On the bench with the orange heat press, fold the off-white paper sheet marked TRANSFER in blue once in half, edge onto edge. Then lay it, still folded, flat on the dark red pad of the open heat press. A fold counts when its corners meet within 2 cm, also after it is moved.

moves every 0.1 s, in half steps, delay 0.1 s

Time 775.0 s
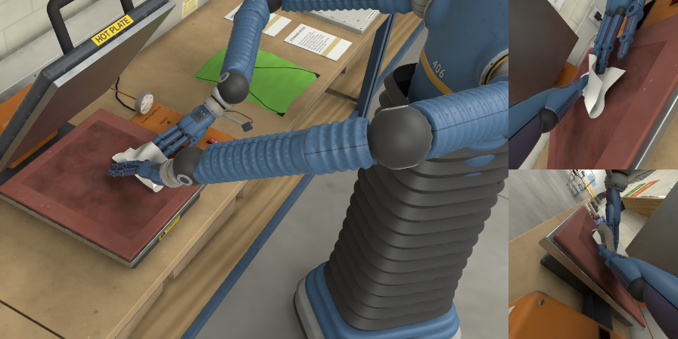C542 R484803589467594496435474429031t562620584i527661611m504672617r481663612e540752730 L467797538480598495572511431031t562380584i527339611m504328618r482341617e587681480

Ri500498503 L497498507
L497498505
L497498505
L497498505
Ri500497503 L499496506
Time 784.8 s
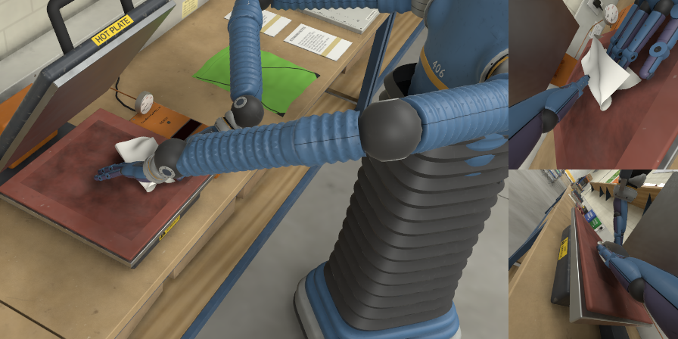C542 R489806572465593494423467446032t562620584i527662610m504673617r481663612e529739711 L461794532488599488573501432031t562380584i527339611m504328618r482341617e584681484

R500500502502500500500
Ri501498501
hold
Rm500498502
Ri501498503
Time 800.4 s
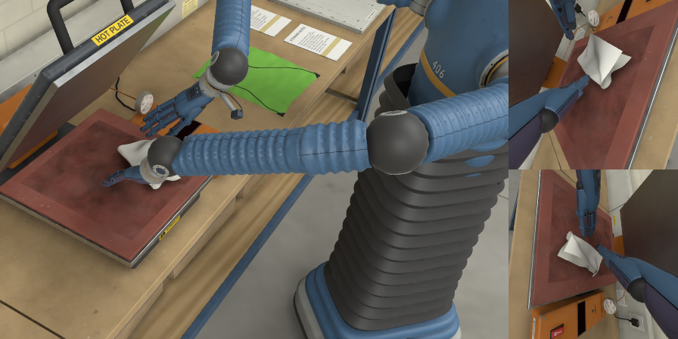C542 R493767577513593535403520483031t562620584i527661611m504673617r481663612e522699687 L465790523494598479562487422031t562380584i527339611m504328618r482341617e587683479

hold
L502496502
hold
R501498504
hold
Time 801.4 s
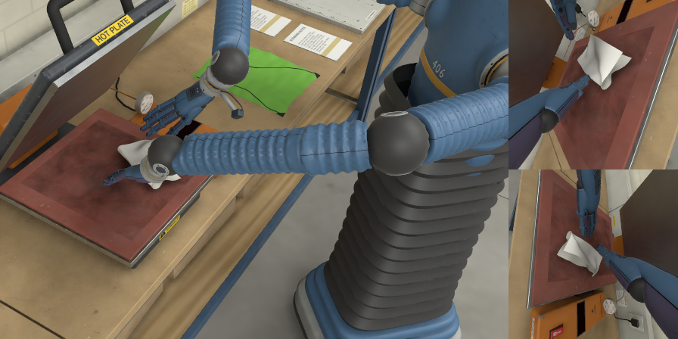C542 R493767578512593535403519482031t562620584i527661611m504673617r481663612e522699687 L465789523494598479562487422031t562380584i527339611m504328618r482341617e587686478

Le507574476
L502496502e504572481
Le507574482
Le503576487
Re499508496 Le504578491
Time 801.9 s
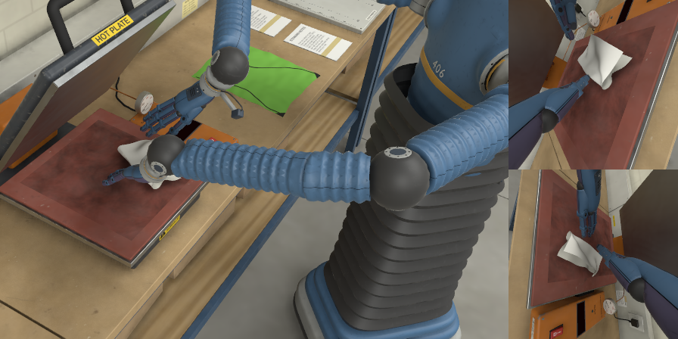C542 R493767577512593535403519482031t562620584i527661611m504673617r481663612e522699687 L465789523494598479562487422031t562380584i527339611m504328618r482341617e590699472

R501498504 Le501580496
Le500576500
Le504580501
Le503578505
Le502578510
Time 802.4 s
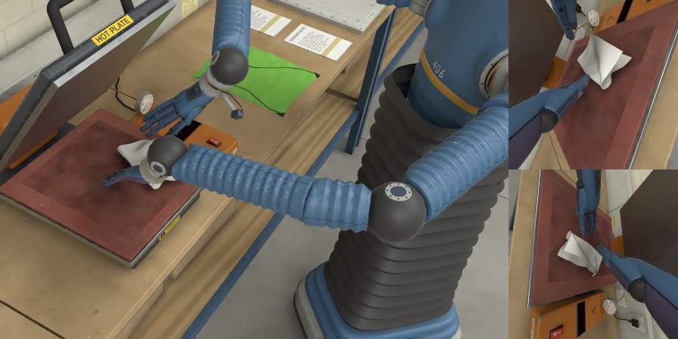C542 R493767578512593535403519482031t562620584i527661611m504673617r481663612e522700687 L465790523494598479562487422031t562380584i527339611m504328618r482341617e593718469

Le497578517
Le496580521
Le497574523
Le496574527
Le494574532
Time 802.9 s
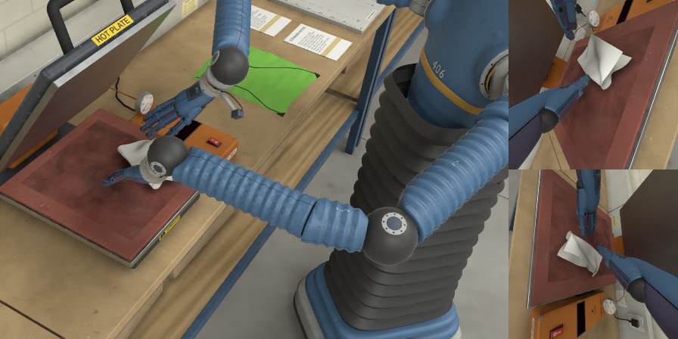C542 R493767578512593535403519482031t562620584i527661611m504673617r481663612e522700687 L465790523494598480562487422031t562380584i527339611m504328618r482341617e595737471

Le493570536
Le492570540
Le491570547
Le490570551
Le489564553
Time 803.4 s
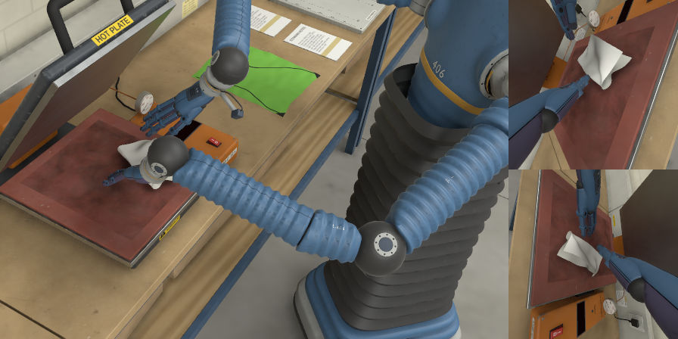C542 R493767578512593535403519482031t562620584i527661611m504673617r481663612e522700687 L465789523494598480562488422031t562380584i527339611m504328618r482341617e595760481

Le488562558
Le486558562
Le485554564
Le484550569
Le482546571
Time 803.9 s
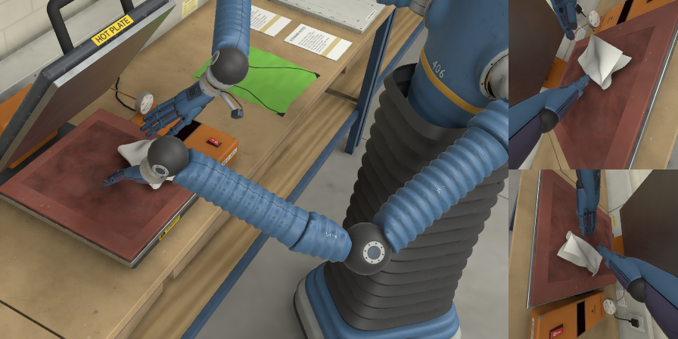C542 R493767578512593535403519482031t562620584i527661611m504673617r481663612e522700687 L465790523494598480562488422031t562380584i527339611m504328618r482341617e593776496

L506488491502500502500e491534553
L513474467508502509500e507520513
L531464453513502514500e528520480
L560472457515496515500e555540468
R504496499 L584482472517492515500e576560472
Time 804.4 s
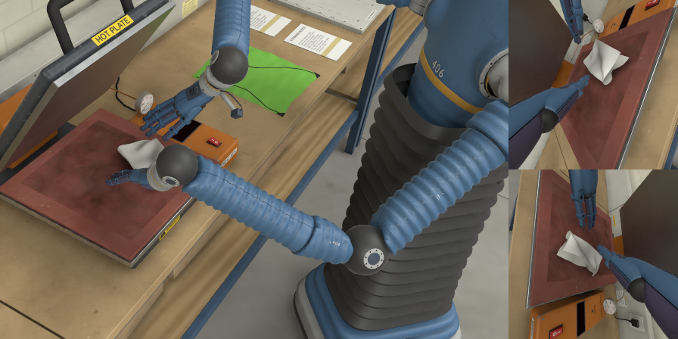C542 R493767578512593535403519482031t562620584i527661611m504673617r481663612e522700687 L469785516487598487562498421031t562380584i527339611m504328618r482341617e596782500

L598490490515488513500e587568478
L604494501513486512500e593570485
L607498504513486512500e596570490
R501498504 L603500513513486512500e594566499
L594504531512484510500e586564513
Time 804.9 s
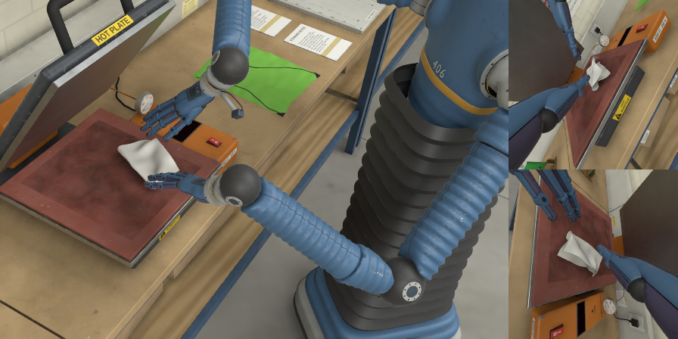C542 R493767578512593535403519482031t562620584i527661611m504673617r481663612e522700687 L495784514475597498569516430031t562380584i527339611m504328618r482341617e620800494

L583506556510480508500e571564534
L567510576505478505500e551566567
L555514589503476504500e539562578
L550512594503476504500
L550514592505476505500
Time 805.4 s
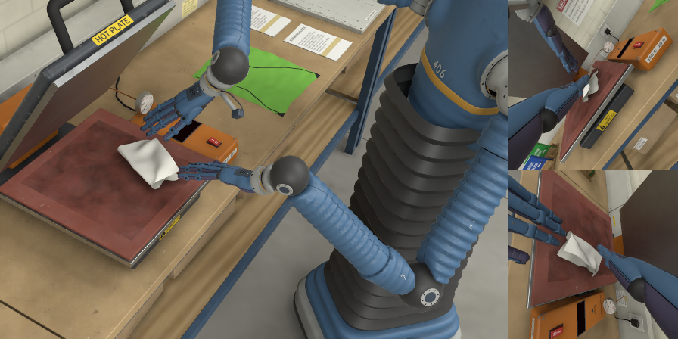C542 R493767578512593535403519482031t562620584i527661611m504673617r481663612e522700687 L515787534469595499581526448031t562380584i527339611m504328618r482341617e641821509

L544514591505478505500
L528516586503482504500
L504518577500488502500e506516540
L483518567500492502500e493504524
L474520561502494502500e485504534
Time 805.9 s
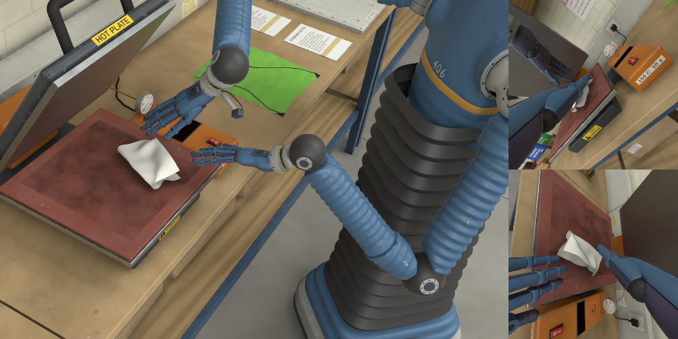C542 R493767578512593535403519482031t562620584i527661611m504673617r481663612e522700687 L519792555466594496587530462031t562380584i527339611m504328618r482341617e646828523

L470520560502494502500e481506547
R502496500 L469518556e481506545
L469516547500498502500e478500533
L466512532502500502500e477496519
L467508517e475494509
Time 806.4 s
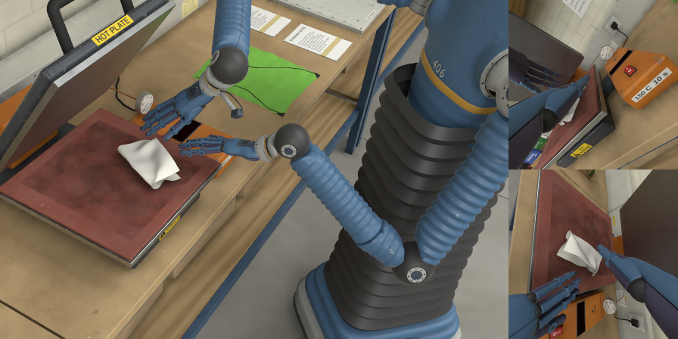C542 R493767578512593535403519482031t562620584i527661611m504673617r481663612e522700687 L511797567466594496588531465031t562380584i527339611m504328618r482341617e642829532

L467504507e476492503
L474504501
hold
L500496500
hold
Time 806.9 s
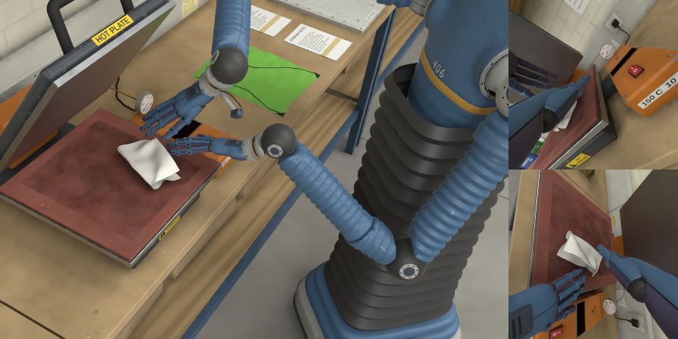C542 R493767578512593535403519482031t562620584i527661611m504673617r481663612e522700687 L505799569465594497588532465031t562380584i527339611m504328618r482341617e638828533

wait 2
L493498497
L487500495
L482498493
L484500491500498500500e486492493
L486502493e490492490
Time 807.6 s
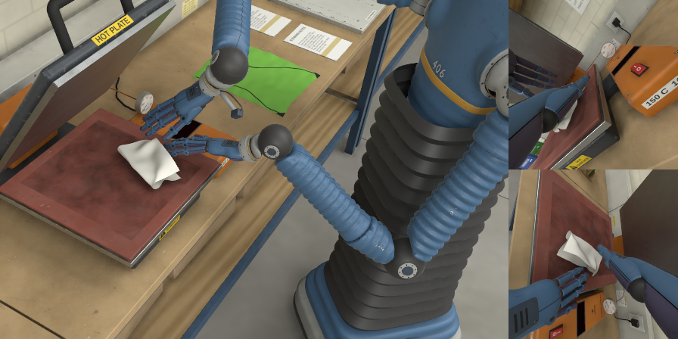C542 R493767578512593535403519482031t562620584i527661611m504673617r481663612e522700687 L501799568465594497588532465031t562380584i527339611m504328618r482341617e635827533

L488504492
L489504494
L491506494498498500500
L493506497
L496508499
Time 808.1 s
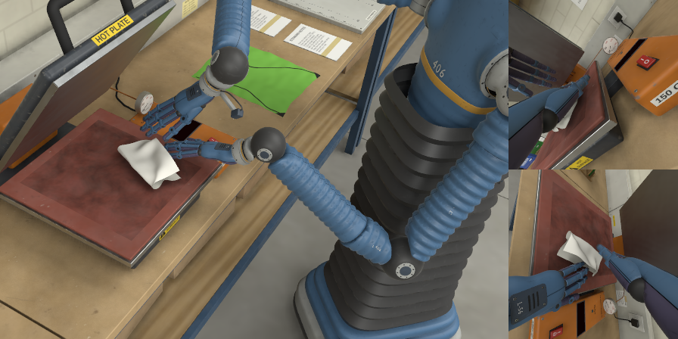C542 R493767578512593535403519482031t562620584i527661611m504673617r481663612e522700687 L498801566466594496589531466031t562380584i527339611m504328618r482341617e634826532

L500510498e502500491
L502510498
L502508498
L502506500
L502504500
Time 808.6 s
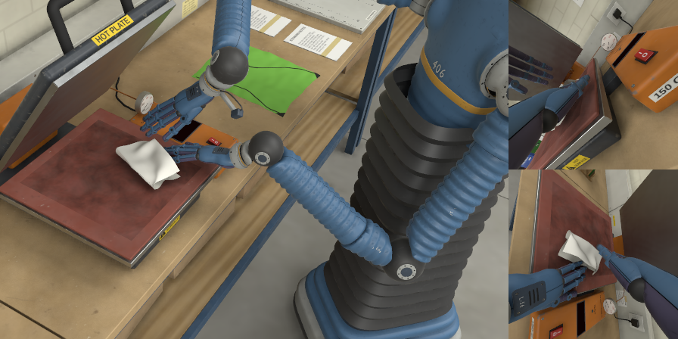C542 R493767578512593535403519482031t562620584i527661611m504673617r481663612e522700687 L497805565466594496589531466031t562380584i527339611m504328618r482341617e636826531

L502504500
Lr499496494
Lr499496494
Lr500500498
Li499501502r499495492
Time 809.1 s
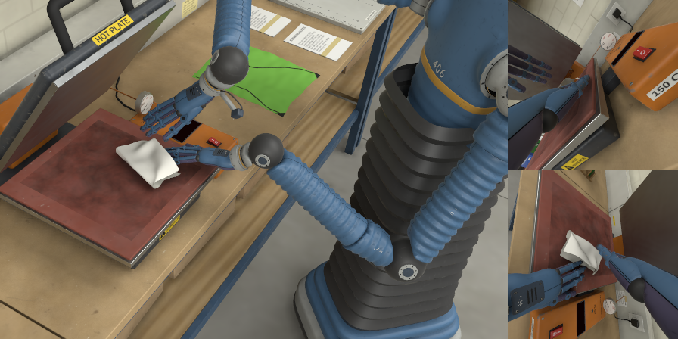C542 R493767578512593535403519482031t562620584i527661611m504673617r481663612e522700687 L497805565465594496589532466032t562380584i527338610m504328617r482340616e636827532

Li499502502r499495491
Li500501501r499494489
Li500501500r500499497
Li500502502r500501502
Lr500501503
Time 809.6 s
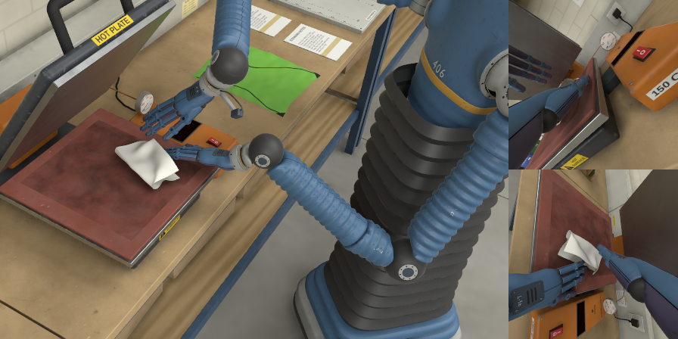C542 R493767578512593535403519482031t562620584i527661611m504673617r481663612e522700687 L497806565465594496589532466032t562380584i527338610m504327617r481335607e636827532

Lr501502503
Li500503503
hold
hold
R502516500502498502500 Li500503504
R504536497503496504500 Lm501501502
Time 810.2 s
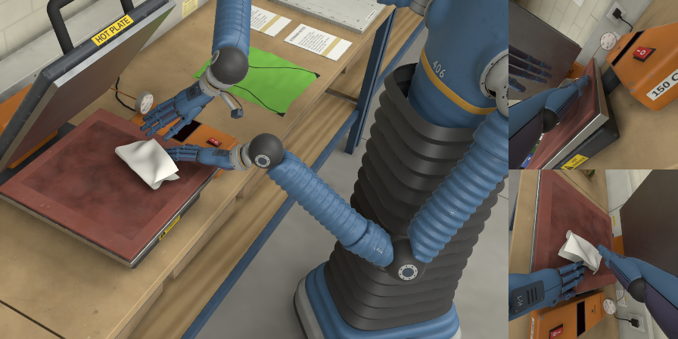C542 R493768578512593535403519482031t562620584i527661611m504673617r481663612e522700687 L497805566465594496589532466032t562380584i527339610m504327617r482337612e636827532

R503544495503494504500
R501542496501494504500
R502534498501496504500
R502528500 Lm500502502
R502520500
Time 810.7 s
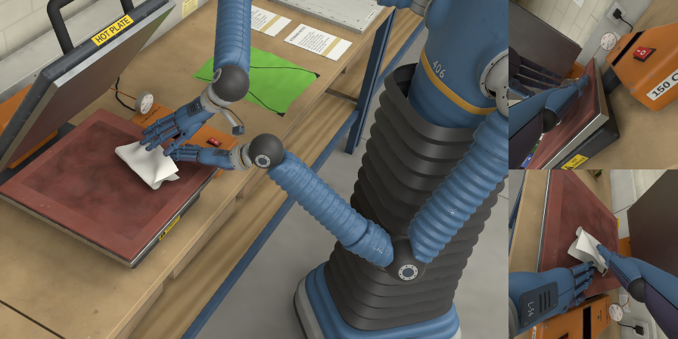C542 R493779577508592537404517479031t562620584i527661611m504673617r481663612e522705685 L497805565465593496588532466032t562380584i527339611m504328618r482337612e636827532

R500516500500500502500
R500514500 Lm500500499
R502516500
R502516500
R502514500 Lm500500501
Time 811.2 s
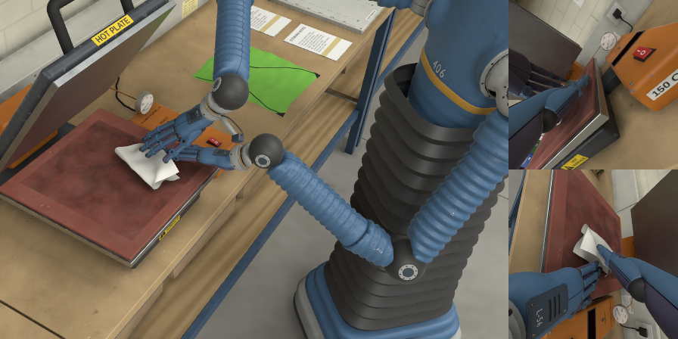C542 R492784577507592537404516479031t562620584i527661611m504673617r481663612e522708684 L497805565465593496589532466032t562380584i527339611m504328617r482337612e636827532

R500512498 Lm500500501
R498512498 Li501503504
R497510496
R497506496 Lm500499499
R497506496 Li501502502m500501500
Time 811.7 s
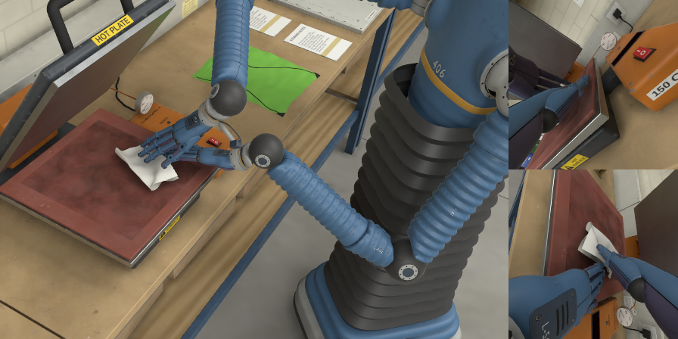C542 R491788576507592537404516479031t562620584i527661611m504673617r481663612e522709683 L497805565465593496588532466032t562380584i527339611m504327617r482337612e636827532

R497506496
R497504495
R497500495 Li500503503
R497498495 Lm500501502
R494498493 Li500504503
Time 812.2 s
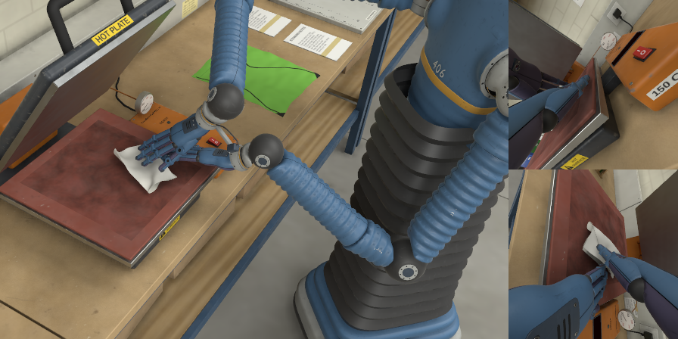C542 R490789575507592537404516479031t562620584i527661611m504673617r481663612e522710682 L497805565465593496589532466032t562380584i527339611m504328617r482338612e636827532

R494498493 Lm500501501
R495498495
R495496495 Li500505505
R495496495 Li500504505m500500501
R495496495 Lm500501502
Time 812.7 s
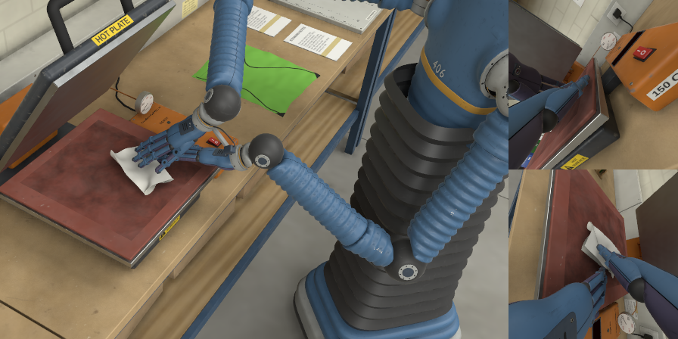C542 R488789574507592537404516479031t562620584i527661611m504673617r481663612e522710680 L497805565465593496589532466031t562380584i527340611m504328617r482338612e636827532

R497498495 Li500504505m500500501
R499498496 Lm500500499
Li500503504m500499499
Lm500501500
hold
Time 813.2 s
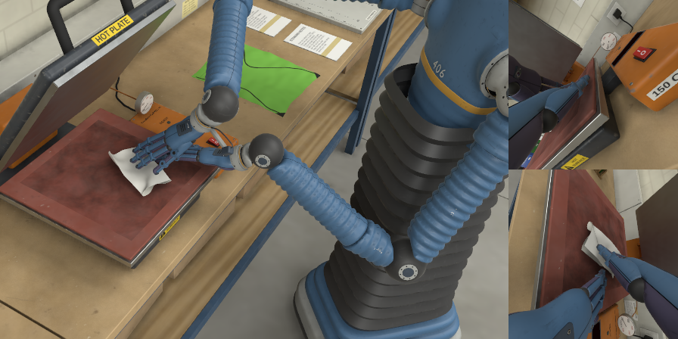C542 R487790573507593537404516479031t562620584i527661611m504673617r481663612e522710679 L497805565465593496588532466032t562380584i527339611m504327617r482338612e636827532

Lm500501501
Li500503503
R502496500
R504496497
hold
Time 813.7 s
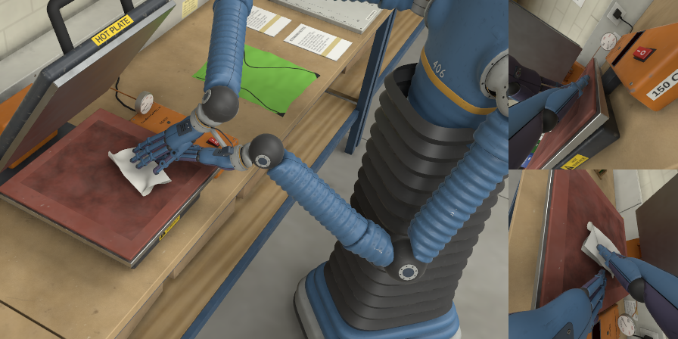C542 R487789573507593537404516479031t562620584i527661611m504673617r481663612e522710679 L497805565465593496588532466032t562380584i527339611m504328618r482338612e636827532

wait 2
R502494502
R502490502
R504488501
R505486503
R505486503
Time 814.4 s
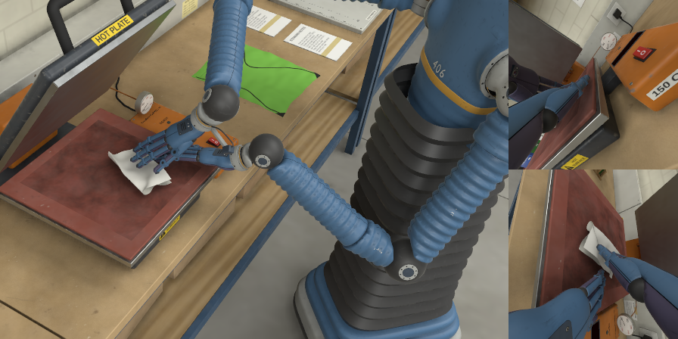C542 R488788573507592537404516479031t562620584i527661611m504673617r481663612e522710679 L497805565465593496588532466032t562380584i527339611m504328618r482338612e636827532

R502486502 Li500502503
R502486502
R502484502
R502482502 Li500502502
R502482502 Li500503503
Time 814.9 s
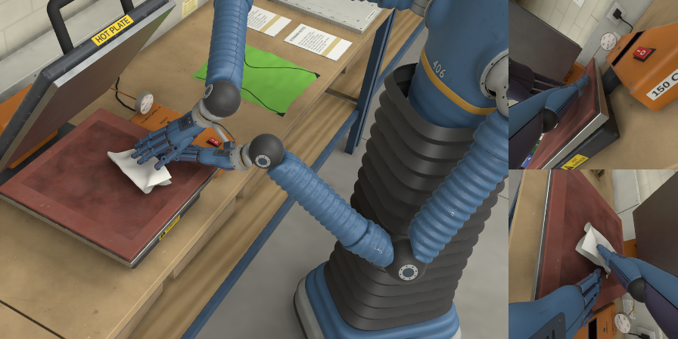C542 R488785573507592537404516478031t562620584i527661611m504673617r481663612e522708680 L497805565465593496588532466032t562380584i527339611m504328617r482338612e637827532

R504484501
R504484501
R502482502
R502476502 Li500502502
R502466502
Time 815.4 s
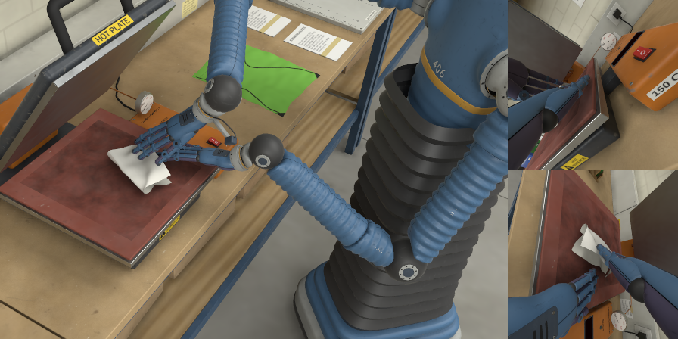C542 R488782573507592537404516479031t562620584i527661611m504673617r481663612e522706681 L497805565465593496588532466032t562380584i527339611m504328617r482338612e636827532

R502456502
R500452502
R500456502
R502470502
Li500503503
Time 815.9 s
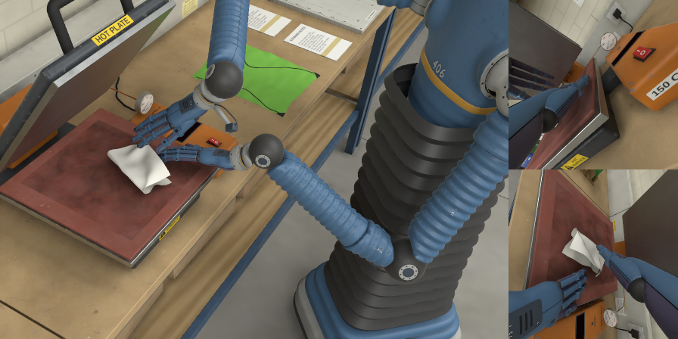C542 R488772574507593537404516479031t562620584i527661611m504673617r481663612e522701682 L497805565465593496588532466032t562380584i527339611m504328617r482338612e636827532

hold
hold
L505494503502500498500
L509490504505500497500
L511488506509498496500i501503503e499504523
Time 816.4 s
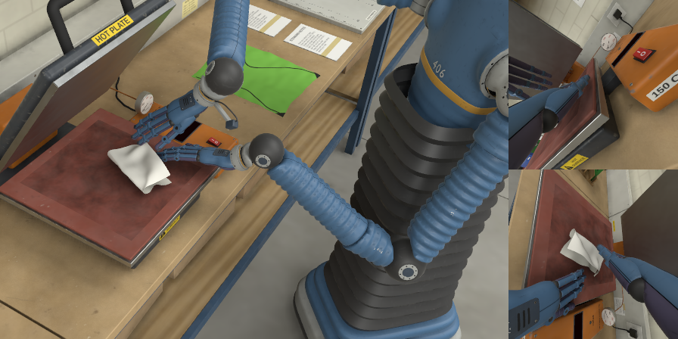C542 R488771574507592537404516479031t562620584i527661611m504673617r481663612e522700682 L498805566465594498589532467031t562380584i527341612m504328618r482338612e636827532

L512484508511498496500e500506537
L512480510514496497500i500499499e498508549
L513478512518494496500i500497498e497510562
L513480512520494496500i499497497e496510570
L511480512518494496500i500499499e495506566
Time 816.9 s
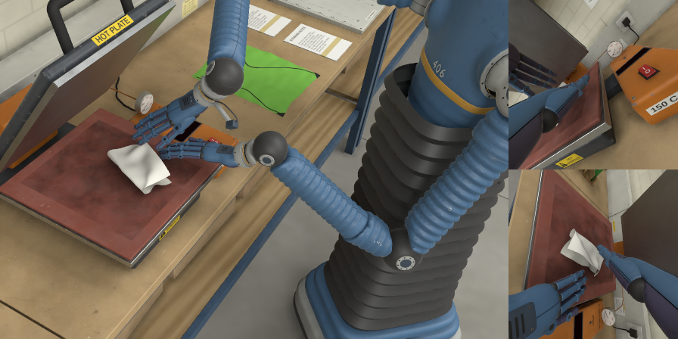C542 R488771574507592537404516479031t562620584i527661611m504673617r481663612e522700682 L501801569469594511591533475031t562380584i527339612m504328618r482338612e637830546

L508484509e496502542
L505492503
L502498498500500500500
L502498498
L502496498
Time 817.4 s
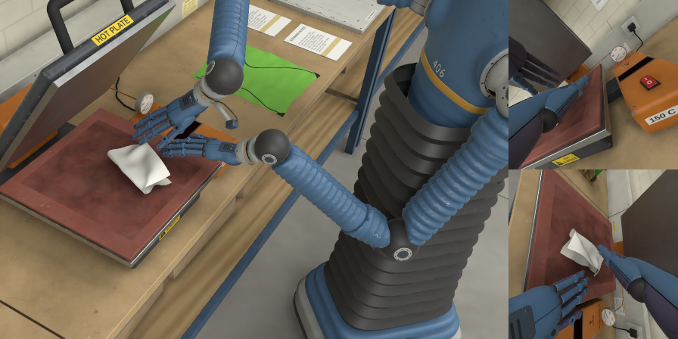C542 R488771574507592537404516479031t562620584i527661611m504673617r481663612e522700682 L502800570469594514592533478031t562380584i527339611m504328618r482338612e637830552

L494496493
L487494486
L482494481500500498500
L482494481
L483496485
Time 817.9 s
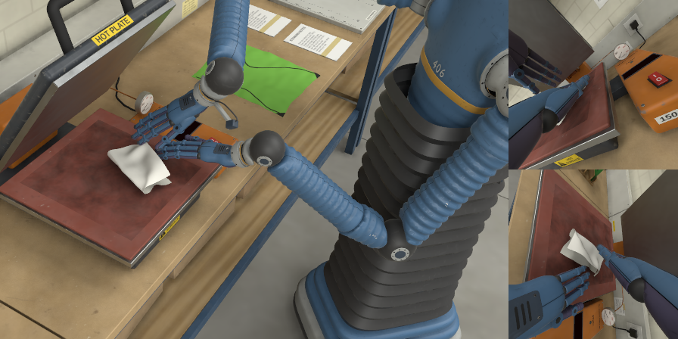C542 R488771574507592537404516479031t562620584i527661611m504673617r481663612e522700682 L498799567470595514592532478031t562380584i527339611m504328618r482338612e633828550

L485498487
L487498488500500500500
L487498488
L488500490
L488500490
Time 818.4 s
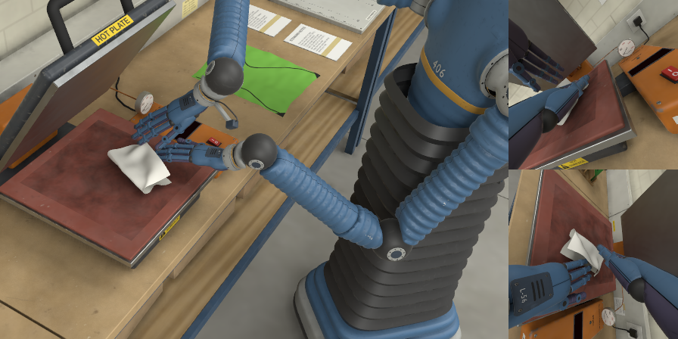C542 R488770574507592537404516479031t562620584i527661611m504673617r481663612e522700682 L493800564471595514592532478031t562380584i527339611m504328618r482338612e630827549

L492504493500500498500
L497506495499500496500
L502508498499500496500
L504508497499500496500
L504508499
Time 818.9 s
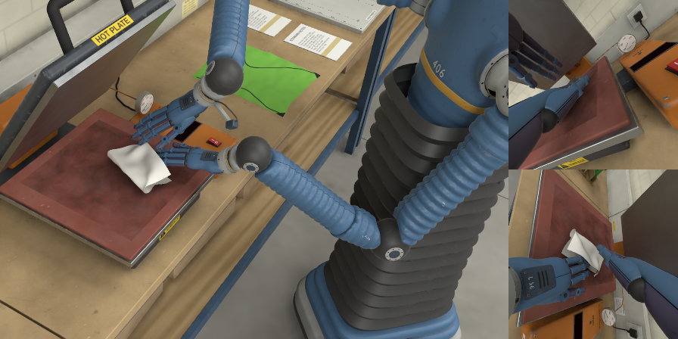C542 R488771574507592537404516479031t562620584i527661611m504673617r481663612e522700682 L492802563474596514593529478031t562380584i527339611m504328618r482338612e629826548

L502506500500500498500
L502506500e498498490
L502504500
L502504498
L502506500r499500501
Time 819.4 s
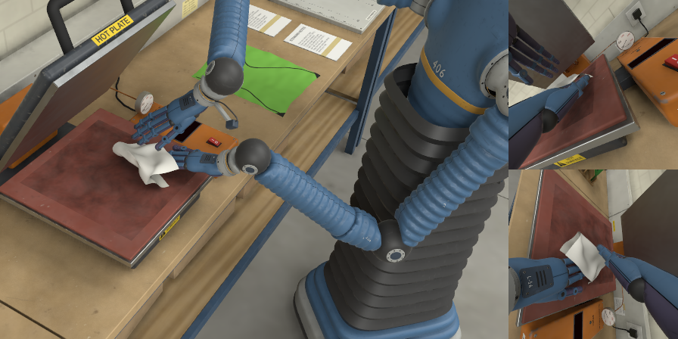C542 R488770574507592537404516479031t562620584i527661611m504673617r481663612e522700682 L492804563474596513593529478032t562380584i527339611m505326616r482337611e630826547

hold
Lm499503503r499502502
Lr500503503
Lm499504504r500503503
hold
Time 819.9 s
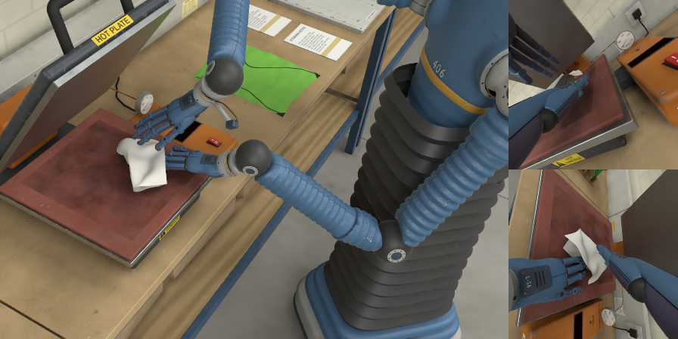C542 R488771574507592537404516479031t562620584i527661611m504673617r481663612e522700682 L492805563473595513593529478032t562380584i527339611m504326615r481336610e630827547

Lm499504505r500503504
hold
Lr500503504
L504502499499500496500m500505505
hold
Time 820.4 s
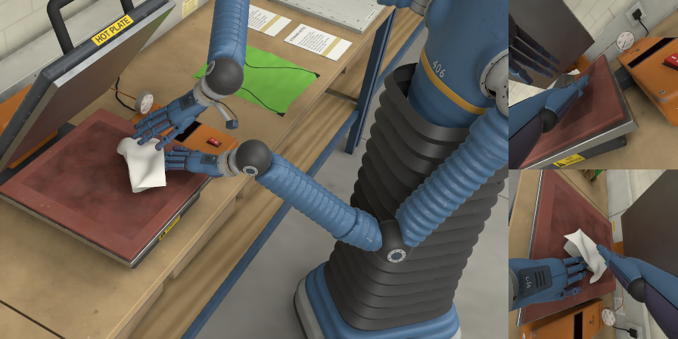C542 R488770574507592537404516479031t562620584i527661611m504673617r481663612e522700682 L492804563473595513593529477032t562380584i527339611m504327616r481336611e630827547

L502502500m500505506r501504504
hold
Lm499505506r501504504
hold
hold
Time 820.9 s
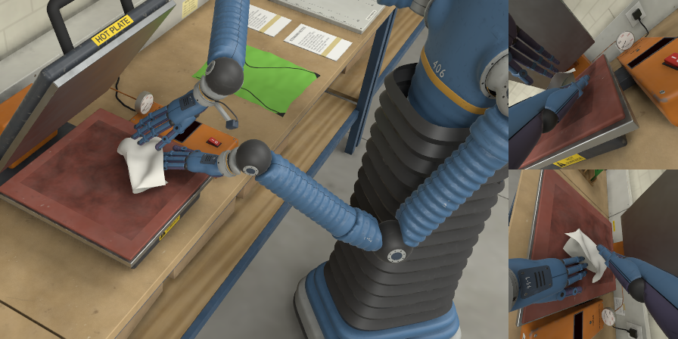C542 R488770574507592537404516479031t562620584i527661611m504673617r481663612e522700682 L492804563473595513593530477032t562380584i527339611m504327617r482337612e630827547

hold
hold
hold
R511494494503500495500
R521490485508502490500
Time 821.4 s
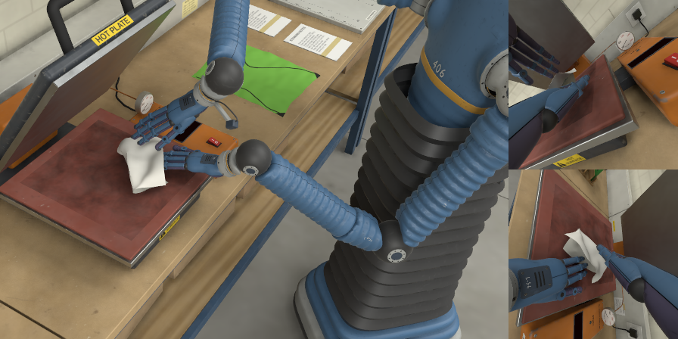C542 R489770573508592538404517479031t562620584i527661611m504673617r481663612e522700681 L492804563473595513593530477032t562380584i527339611m504328617r482337612e630827547

R526490480510504488500
R525490481510504490500
R518498486507502492500
R509504492
R502510498502500498500 Lm499505505
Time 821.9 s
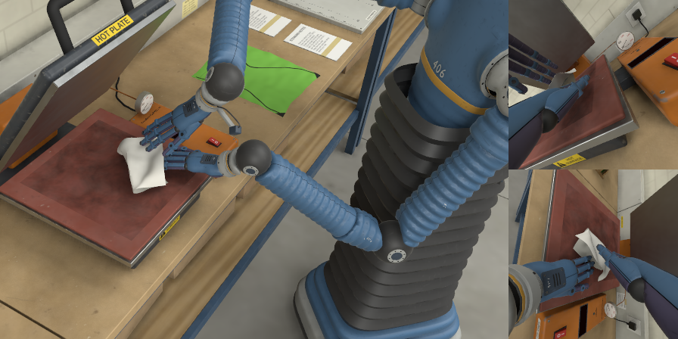C542 R494770570516588544405526482031t562620584i527661611m504673617r481663612e522700674 L492804563473595513593530477032t562380584i527339611m504328617r482337612e630827547

R496508501
R494506501
R492506502
R492506502
R490506502
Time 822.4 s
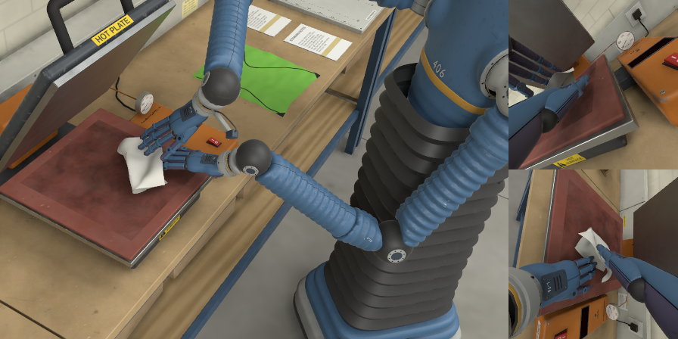C542 R492773570517588544405527483031t562620584i527661611m504673617r481663612e522702673 L492804563473595513593530477032t562380584i527339611m504328617r482337612e630827547

R490506502
R492506502
R494506501
R494508499 Lm499505506r501502504
R494508499
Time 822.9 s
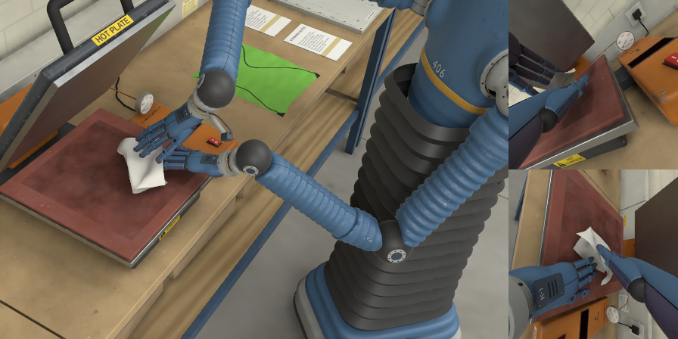C542 R489775570517588544405527482031t562620584i527661611m504673617r481663612e522703673 L492804563473595513593530477032t562380584i527339611m504328617r482337612e630827547

R494508501
R494508501
R496508501 Lr501502502
R498510498
R498510498
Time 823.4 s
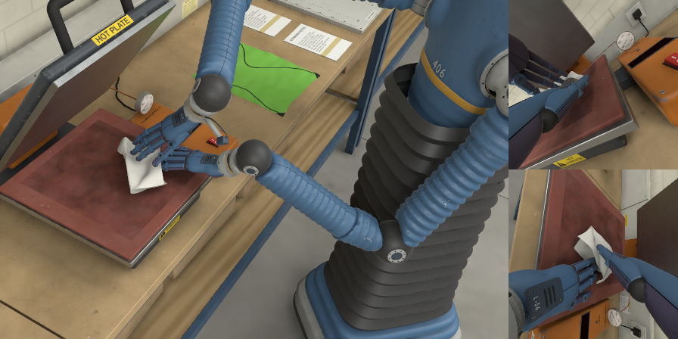C542 R487778570517588544405527483031t562620584i527661611m504673617r481663612e522704672 L492804563473595513593530478032t562380584i527339611m505328618r482337612e630827547

R496508499 Lr501503503
R496508499
R498508498 Lm498506505
R498508500
R498508500
